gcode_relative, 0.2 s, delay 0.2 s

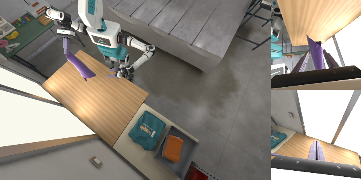R 488 -98 571, 82 9 -57, 3 -99 -11, 3. L 451 199 326, 15 -88 -46, 99 13 6, 64. Base. Camera 857 644 1241, -32 -13 -94, -31 95 -3

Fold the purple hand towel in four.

T1 G91 G1 X2.4 Y-0.4 Z-1.5 A-1.4 B-3.2 C2.8 S1.9
